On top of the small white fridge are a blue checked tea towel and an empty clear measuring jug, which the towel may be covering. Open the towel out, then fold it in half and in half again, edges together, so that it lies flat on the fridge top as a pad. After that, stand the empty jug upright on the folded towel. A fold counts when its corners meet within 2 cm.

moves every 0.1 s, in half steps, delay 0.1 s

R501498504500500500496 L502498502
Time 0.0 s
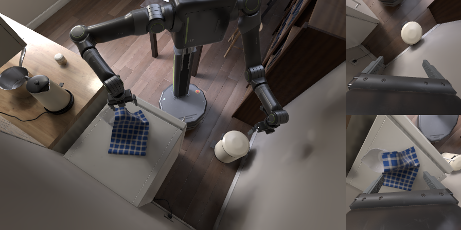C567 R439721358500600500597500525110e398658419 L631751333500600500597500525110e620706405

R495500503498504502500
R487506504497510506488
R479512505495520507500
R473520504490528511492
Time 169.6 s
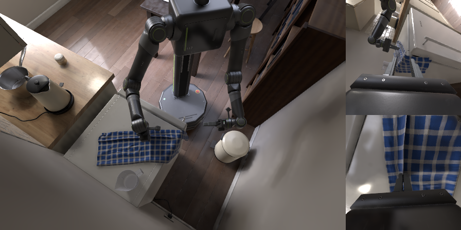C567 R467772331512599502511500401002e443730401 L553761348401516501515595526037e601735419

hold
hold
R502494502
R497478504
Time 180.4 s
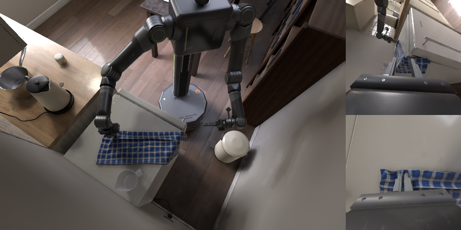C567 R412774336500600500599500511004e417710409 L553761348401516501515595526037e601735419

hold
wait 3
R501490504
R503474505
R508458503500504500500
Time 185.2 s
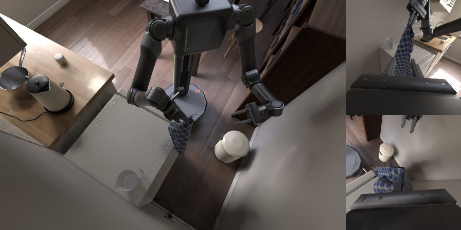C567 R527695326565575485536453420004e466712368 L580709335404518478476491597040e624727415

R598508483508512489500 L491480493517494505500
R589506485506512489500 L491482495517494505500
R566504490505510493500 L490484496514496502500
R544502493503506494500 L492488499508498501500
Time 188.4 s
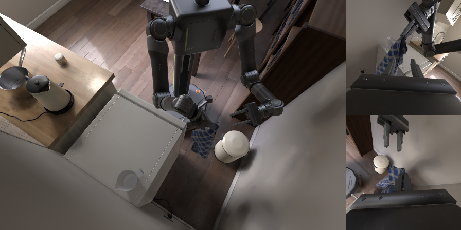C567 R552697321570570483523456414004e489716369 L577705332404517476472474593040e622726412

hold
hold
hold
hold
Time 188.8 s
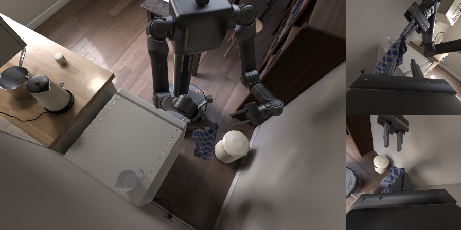C567 R552697321570570483523456414004e489716369 L577705332404517476472474593040e622726412

hold
hold
hold
hold
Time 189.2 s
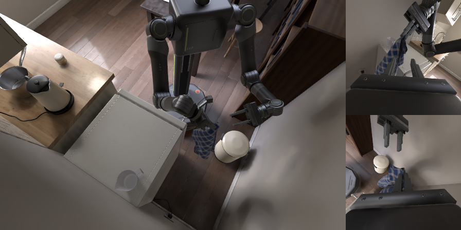C567 R552697321570570483523456414004e489716369 L577705332404517476472474593040e622726412

hold
hold
hold
hold
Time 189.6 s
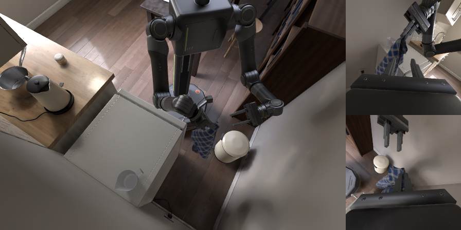C567 R552697321570570483523456414004e489716369 L577705332404517476472474593040e622726412

hold
hold
hold
hold
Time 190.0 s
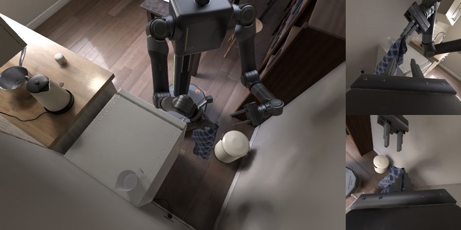C567 R552697321570570483523456414004e489716369 L577705332404517476472474593040e622726412

hold
hold
hold
hold
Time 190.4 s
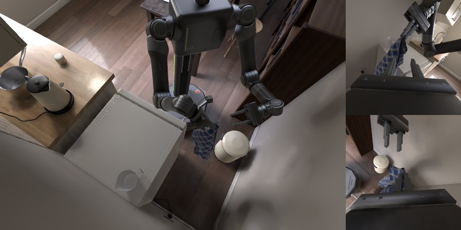C567 R552697321570570483523456414004e489716369 L577705332404517476472474593040e622726412

hold
hold
hold
hold
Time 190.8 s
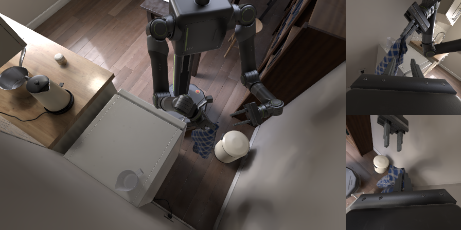C567 R552697321570570483523456414004e489716369 L577705332404517476472474593040e622726412

hold
hold
hold
hold
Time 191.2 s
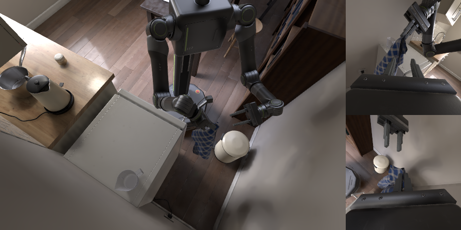C567 R552697321570570483523456414004e489716369 L577705332404517476472474593040e622726412

hold
hold
hold
hold
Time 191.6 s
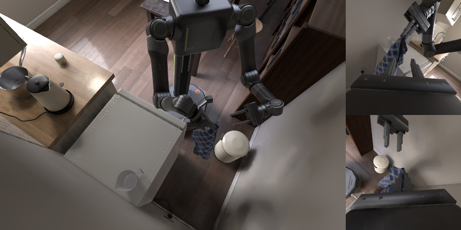C567 R552697321570570483523456414004e489716369 L577705332404517476472474593040e622726412

hold
hold
hold
hold
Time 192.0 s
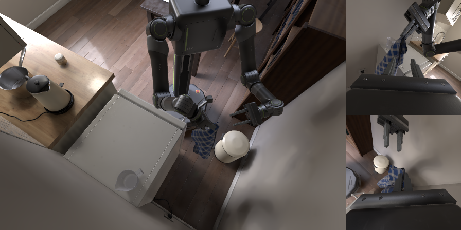C567 R552697321570570483523456414004e489716369 L577705332404517476472474593040e622726412

hold
hold
hold
hold
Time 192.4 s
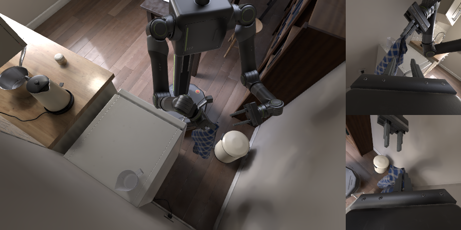C567 R552697321570570483523456414004e489716369 L577705332404517476472474593040e622726412

hold
hold
hold
hold
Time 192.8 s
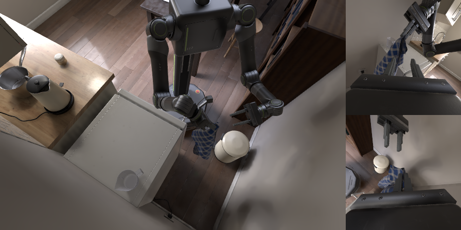C567 R552697321570570483523456414004e489716369 L577705332404517476472474593040e622726412

hold
hold
hold
hold
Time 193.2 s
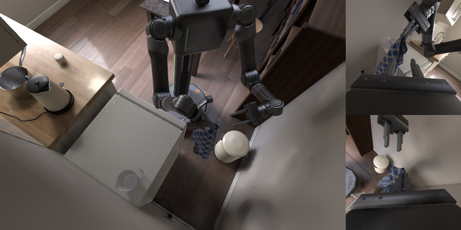C567 R552697321570570483523456414004e489716369 L577705332404517476472474593040e622726412

hold
hold
hold
hold
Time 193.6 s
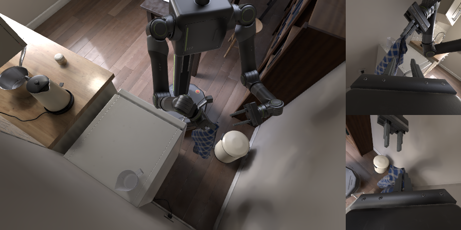C567 R552697321570570483523456414004e489716369 L577705332404517476472474593040e622726412

hold
hold
hold
hold
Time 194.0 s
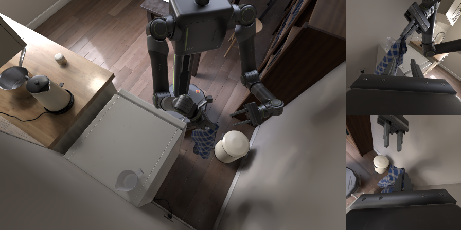C567 R552697321570570483523456414004e489716369 L577705332404517476472474593040e622726412

hold
hold
hold
hold
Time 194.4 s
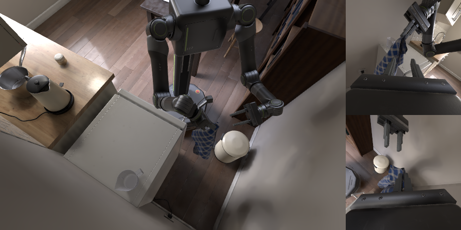C567 R552697321570570483523456414004e489716369 L577705332404517476472474593040e622726412

hold
hold
hold
hold
L481494503507496493494
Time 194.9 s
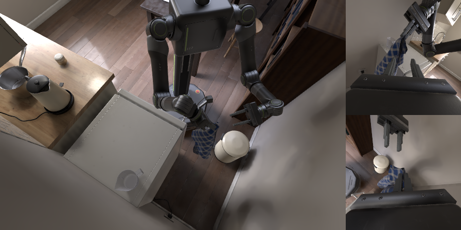C567 R552697321570570483523456414004e489716369 L577705332404517476472474593040e622726412

L461488502515492484485
L449486500519490481500
L445490500519490483484
L454496499512494486500
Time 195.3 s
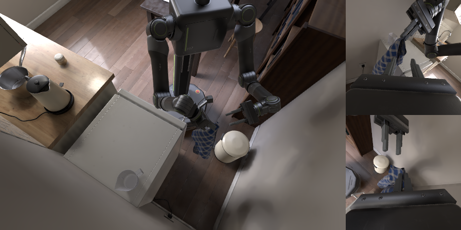C567 R552697321570570483523456414004e489716369 L570703332408529474465469588040e616725410

L466500499507496491500
L472504498
L474506496502500498500
L474508496
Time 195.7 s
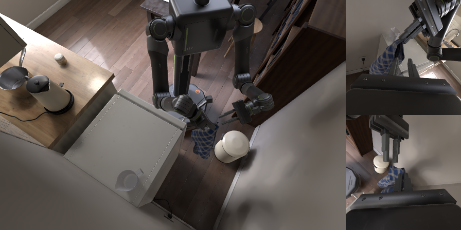C567 R552697321570570483523456414004e489716369 L561704331411537473459465584024e606725406

L472510496
L474510496
L478508497
hold
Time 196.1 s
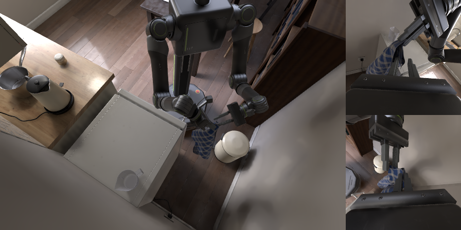C567 R552697321570570483523456414004e489716369 L555706329411538473459465584024e601725406

L498500502
hold
hold
hold
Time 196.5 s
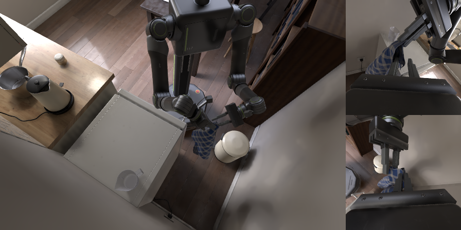C567 R552697321570570483523456414004e489716369 L554707329411538473459465584024e600725406

hold
hold
hold
hold
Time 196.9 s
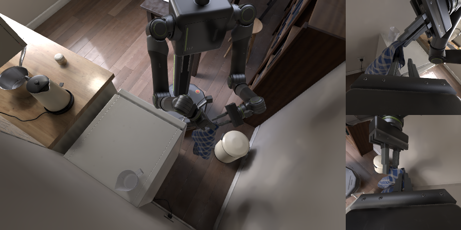C567 R552697321570570483523456414004e489716369 L554706329411538473459465584024e600725406

hold
hold
hold
hold
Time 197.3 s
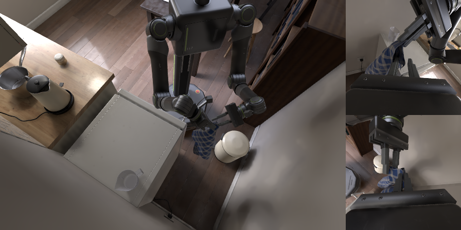C567 R552697321570570483523456414004e489716369 L554706329411538473459465584024e600725406

hold
hold
hold
hold
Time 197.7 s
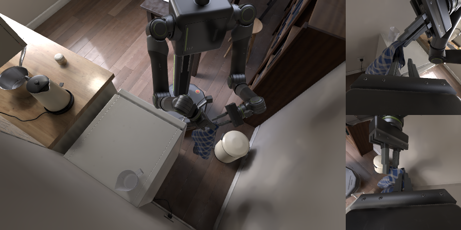C567 R552697321570570483523456414004e489716369 L554706329411538473459465584024e600725406

hold
hold
hold
hold
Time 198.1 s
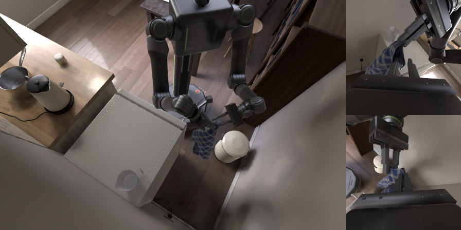C567 R552697321570570483523456414004e489716369 L554706329411538473459465584024e600725406

hold
hold
hold
hold
